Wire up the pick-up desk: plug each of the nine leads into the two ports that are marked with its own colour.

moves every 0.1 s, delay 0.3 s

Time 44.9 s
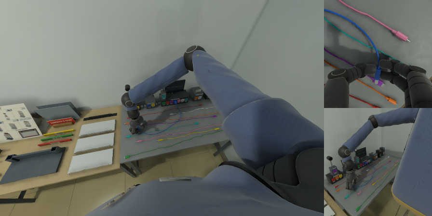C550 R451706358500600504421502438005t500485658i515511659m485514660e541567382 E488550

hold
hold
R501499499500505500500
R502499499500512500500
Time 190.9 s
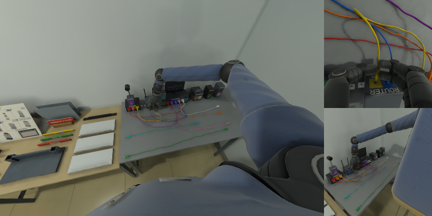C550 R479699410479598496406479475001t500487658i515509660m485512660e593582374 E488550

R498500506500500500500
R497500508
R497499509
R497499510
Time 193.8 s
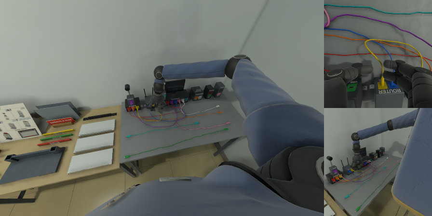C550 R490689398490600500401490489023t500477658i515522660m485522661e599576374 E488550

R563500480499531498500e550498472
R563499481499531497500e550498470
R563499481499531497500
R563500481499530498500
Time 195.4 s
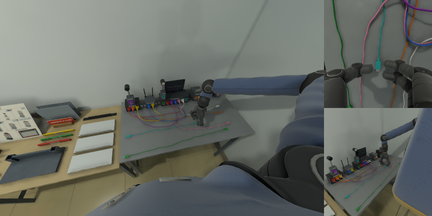C550 R573699374503600500479500598022t500477658i515522660m485522660e660571333 E488550

R500509500499500500500
R500519501498499500500
R500524500
R500521500499500499500t500503500i500496500m500495500
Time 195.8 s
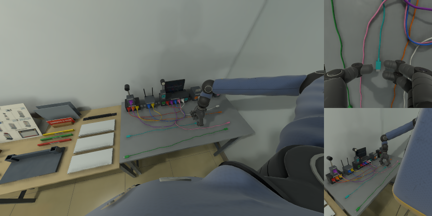C550 R573700375503600501479500598022t500477658i515522660m485522660e660572333 E488550

R499514499t500504500i500495500
R499507499t500504500i500495500m500495500
R499502499t500504500i500495500m500495500
Rt500498500i500496501m500495500
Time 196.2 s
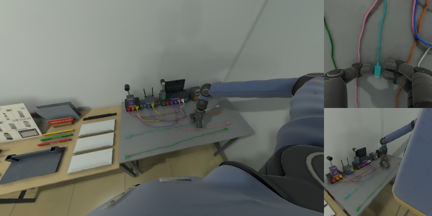C550 R573709375504600498479503598019t500478658i515520660m485520660e657576334 E488550

Ri500496501m500500499
Ri500496501m500501500
Ri500496501
hold
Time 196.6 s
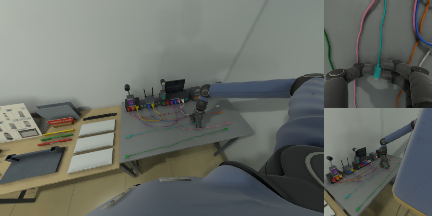C550 R573710376504600498479503598012t500480659i515515659m485515660e657577335 E488550

Ri500497501
Ri500497501
Ri500497501
Rt500505499i500499500m500498499
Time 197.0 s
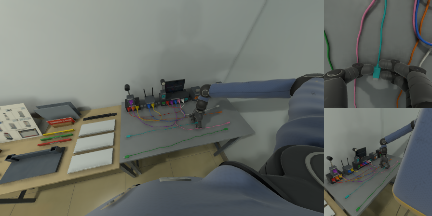C550 R573710376504600498479503598012t500479658i515511659m485516660e657577335 E488550

Rt500513494i500494497m500491496
Rt500520489i500488493m500485492
R500499498t500521487i500485491m500483491
R500496498t500520488i500485492
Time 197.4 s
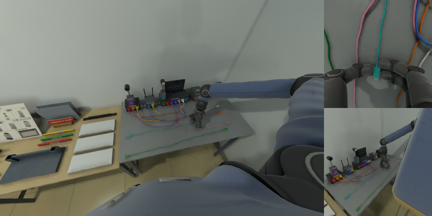C550 R573710376504600498479503598010t500480658i515509659m485516659e657577335 E488550

R499491499500498500500e502495499
R498480502501491500500t500520488i500484491m500482491e504488499
R497469506501481500500e506484498
R496464511502472501500e504484498
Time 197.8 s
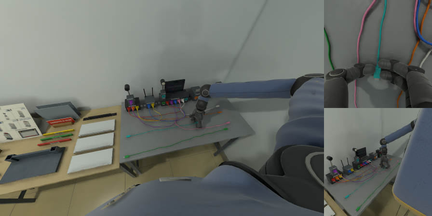C550 R573710375504600498479503598007t500483658i515509659m485515659e657577335 E488550

R495464516502466501500e503484499
R494473523502464501500t500521487i500483490m500481490e500488502
R493482529501464501500e498490505
R492490535501463502500
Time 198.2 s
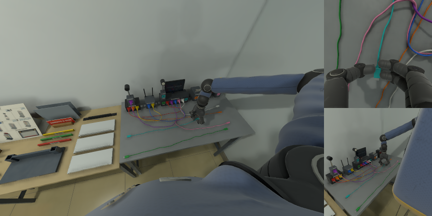C550 R572698379503600502450500587007t500483658i515509660m485515660e658571334 E488550

R490494538502464502500
R490497539502464502500
R490497541501463502500e486497515
R490499541501463503500e483497517
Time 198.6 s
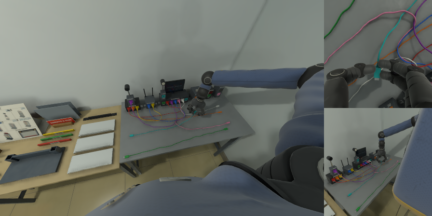C550 R569692392499600504413497550006t500483659i515509660m485515660e657566337 E488550

R490501540501465503500e481499518
R491505536501474502500e480502518
R492507532501483501500e479505518
R493509528e480507516
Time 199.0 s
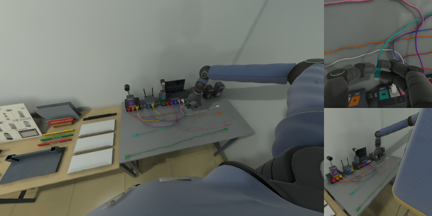C550 R565692409493600503400493500006t500483659i515509660m485515660e651566343 E488550

R494510524501498500500e481506515
R496509517e485507511
R497505510
R498501504
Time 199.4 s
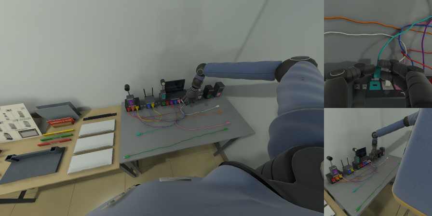C550 R562696423491600502403491478006t500483659i515509660m485515660e642566350 E488550

hold
hold
R499498499500500500500
hold
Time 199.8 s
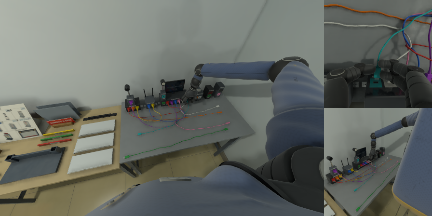C550 R562698427491600502403492479006t500483659i515509660m485515660e638568353 E488550

hold
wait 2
R500499502498499500500
R501499506495499501500
R500499507
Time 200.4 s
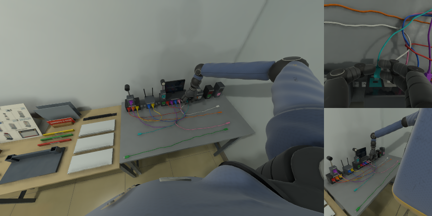C550 R561698427491600502403492479006t500483659i515509660m485515660e638568353 E488550

R499499506
R498499505
R497499506
R497499508
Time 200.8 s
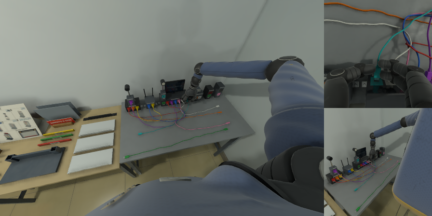C550 R562699429490599498403489478006t500483659i515509660m485515660e635569355 E488550

R497499510
R497499512
R496499513
R497499510
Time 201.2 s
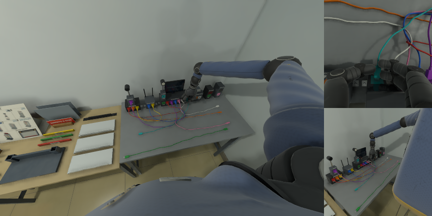C550 R562699431490599497403489478006t500483659i515509660m485515661e634569357 E488550

hold
hold
R498499504t500519488i500484490m500483491
R499499500t500510494i500495495m500492495
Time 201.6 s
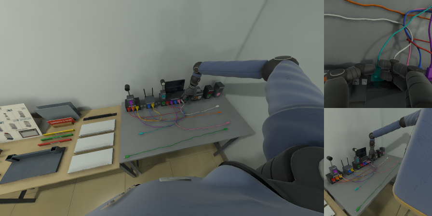C550 R561699433490599497403489478006t500483659i515509661m485515661e632569358 E488550

Rt500498499i500508498m500502498
R499499500t500494501i500512500m500506500
R498498500t500493501i500513500m500507500
Rt500494501i500508501
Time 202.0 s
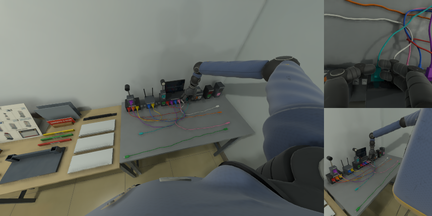C550 R561699432490599498403489478007t500483659i515510660m485515660e633569357 E488550

Rt500498499i500503500m500507501
Rt500500499
Rm500505502
R499494498
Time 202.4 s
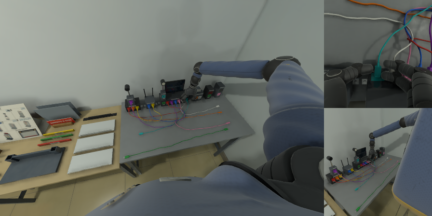C550 R561699432490599498403489478022t500476659i515522660m485520659e633569356 E488550

R500489494
R502481483500500498500m500501501
R508477470500501497500m500498499e517487490
R520479464501508496500m500497499
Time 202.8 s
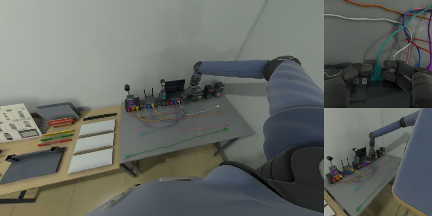C550 R561697432490599498403489478024t500477658i515522660m485524660e634569356 E488550

R534485464501516496500
R551492473500524497500m500498500
R562497485500531498500
R567499498500535498500e530501469
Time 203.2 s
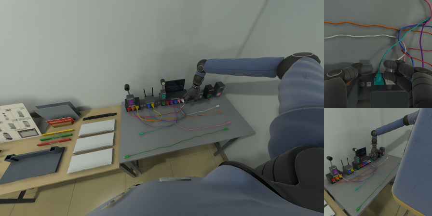C550 R567689420494600500401494485023t500477658i515522660m485523660e642563351 E488550

R567500505500536498500e523499475
R566499511500536498500e518500479
R567501513500537498500e514502483
R564504512501536498500e510503488
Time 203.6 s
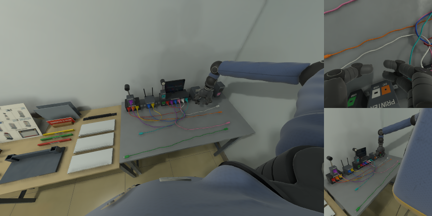C550 R592689416497600502404497529022t500477658i515522660m485522660e657563337 E488550

R561510510500535497500e505506493
R552516508500531497500e501510497
R540519505500526498500e498511500
R527517502501518498500
